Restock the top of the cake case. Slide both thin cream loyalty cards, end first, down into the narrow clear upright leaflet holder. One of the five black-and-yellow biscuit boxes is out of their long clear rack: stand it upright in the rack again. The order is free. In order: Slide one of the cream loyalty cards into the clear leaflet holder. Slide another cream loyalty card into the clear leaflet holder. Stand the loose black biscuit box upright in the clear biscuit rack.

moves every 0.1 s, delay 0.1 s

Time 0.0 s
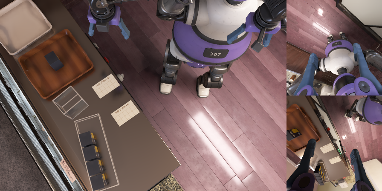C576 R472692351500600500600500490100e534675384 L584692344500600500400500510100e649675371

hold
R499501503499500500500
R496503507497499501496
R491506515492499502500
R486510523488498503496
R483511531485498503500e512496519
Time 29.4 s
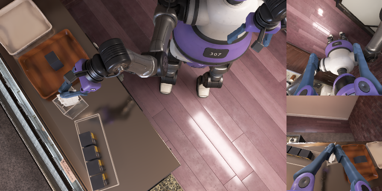C576 R438686299425558470465503593000e509725339 L584692344500600500401500510100e649674371

R498499499503499500500
hold
hold
hold
R500506500
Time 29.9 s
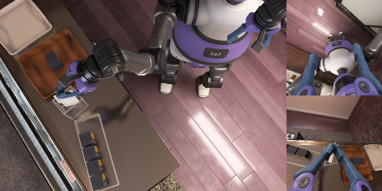C576 R437685299426560471462498593000e507722340 L584692344500600500401500510100e649675371

R499513499501500499500
R497522498502501497500
R496529498502501496500
R497531498502500496500e497521494
R498529498502500496500e496522496
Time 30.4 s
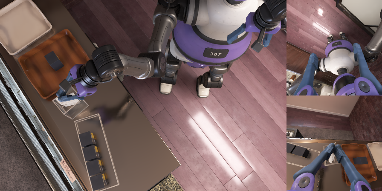C576 R436692298427563473463498593000e508729338 L584692344500600500401500510100e649675371

R498526499502501497500e497517496
R498522499502501497500e501513497
R499515499e501509498
R500508500501500499510
R500503500500500500507
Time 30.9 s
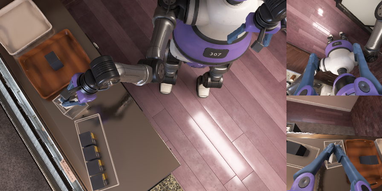C576 R435707297431568475463497593000e507738336 L584692344500600500401500510100e649675371

hold
hold
hold
hold
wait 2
R501495501
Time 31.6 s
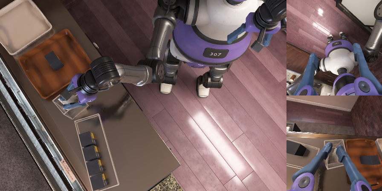C576 R435708297431568475463497593013e507739336 L584692344500600500401500510100e649675371

R502490503500499500504
R504488508500499499500e505488501
R506488514501498498515e510485500
R510492525502496495500e515486500
R512497536502494493513e518486500
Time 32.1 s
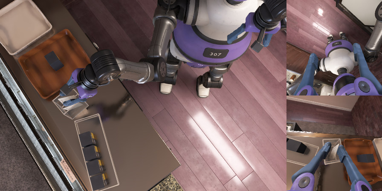C576 R436703301433569474461497592028e509734336 L584692344500600500401500510100e649674371

R513502542502493492500e522484501
R511504546502493492515e524479503
R506506546501493494500e522479504
R499507544499494498512e522478506
R489511540497495504500e521482506
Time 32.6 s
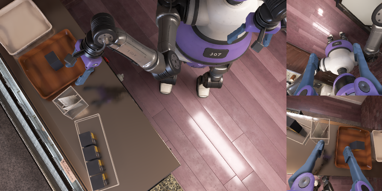C576 R442704321445578468450500587056e521724337 L584692344500600500401500510100e649675371

R481514535495496508504e510494502
R474517530494498511500
R469519525493499512500
R471519520494499511500
R476519517496499509500
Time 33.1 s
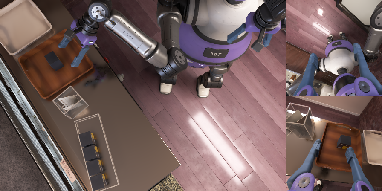C576 R431712342438565456443501582072e524722337 L584692344500600500401500510100e649675371

R484514513498500505500
R491509508499500502500
R497505503
hold
hold
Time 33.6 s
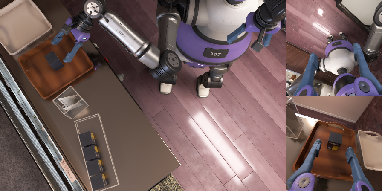C576 R424719348434557452441500581072e520725336 L584692344500600500401500510100e649675371

R498502498500500500496
R494505495500500500489
R489509492
R487511491500500500490
R489509492
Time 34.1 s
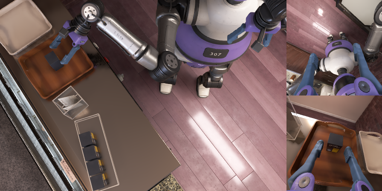C576 R420722345433557452442500581057e519727336 L584692344500600500401500510100e649675371

R492506494
R496503497
hold
hold
R500500500500500500483
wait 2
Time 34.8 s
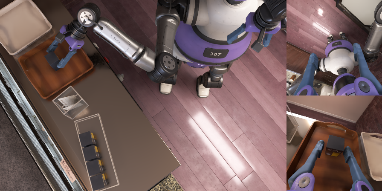C576 R417724343433557452441500581057e517729336 L584692344500600500401500510100e649675371

hold
hold
hold
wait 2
R502494501
R504487502
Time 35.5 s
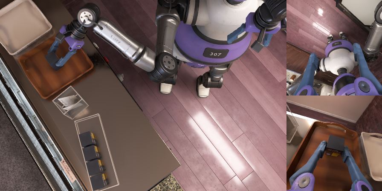C576 R417724343434557452441500581042e517729336 L584692344500600500401500510100e649675371

R506475504
R508466506
R511463505
R515466502500501500500
R523476493500503500500
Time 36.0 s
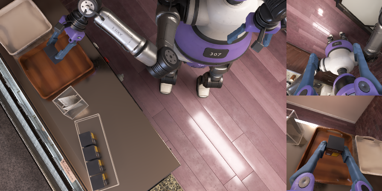C576 R420712345434557452441500581042e517721338 L584692344500600500401500510100e649675371

R530486485500504500500
R537493478500505500500
R541496475500505500500
R543496474500506500500
R542497474500506500500e523528494
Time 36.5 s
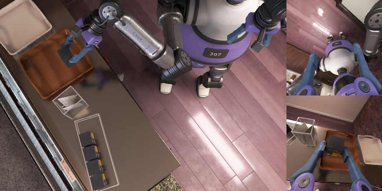C576 R439702337430557458448500585042e532724337 L584692344500600500401500510100e649675371

R541498472500506500500e516528495
R538499469500506499500e511527496
R530501463500506499500e506522497
R520505457500505500500e505517498
R508508453500505500500
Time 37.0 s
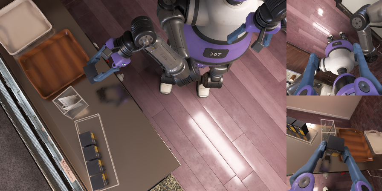C576 R460701320425558467459500591042e541739334 L584692344500600500401500510100e649675371

R499510451500505500500
R492514453499504500500
R488518456499503500500
R487521461500502500500
R487521468500502500500
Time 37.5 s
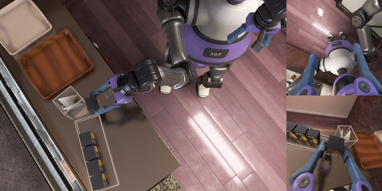C576 R459708294423558474468500595042e539743333 L584692344500600500400500510100e649674371

R490515478
R494509487
R497504495
hold
hold
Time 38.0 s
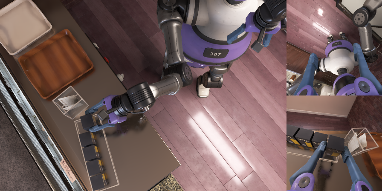C576 R455715283422558475470500595042e535745332 L584692344500600500401500510100e649674371

hold
R500505500
R500511500
R500517499
R501519499
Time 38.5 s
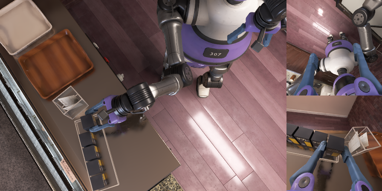C576 R454718283422557475469500595042e535747332 L584692344500600500401500510100e649674371

R500515500
R500509500500500500513
hold
hold
R500500500
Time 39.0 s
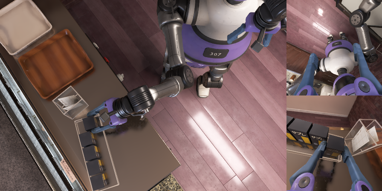C576 R455724283422557475469500595046e537752333 L584692344500600500401500510100e649674371

hold
hold
R505496502e495502499
R511491504500500500506e493503499
R520484507e503497500
R528477509500500500520e511489501
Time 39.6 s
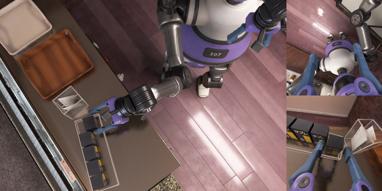C576 R456723284422558475469500595055e536753332 L584692344500600500401500510100e649674371

R532473510
R529473510500500500505
R521480508
R513488504
R505495501
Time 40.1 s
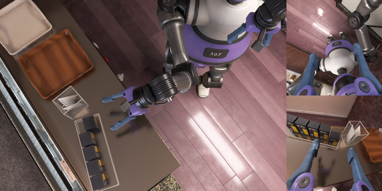C576 R471710288422557475469500595080e542747333 L584692344500600500401500510100e649675371

hold
hold
hold
R500500500
hold
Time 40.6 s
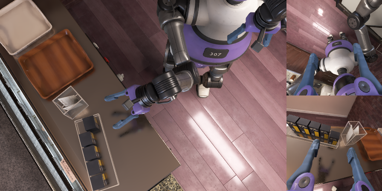C576 R473708289422557475469500595080e543745334 L584692344500600500401500510100e649675371

hold
hold
hold
hold
hold
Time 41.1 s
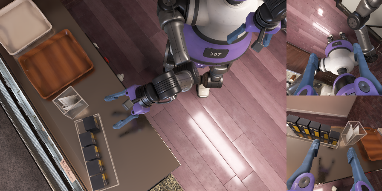C576 R473708289422557475469500595080e543745334 L584692344500600500401500510100e649675371

done
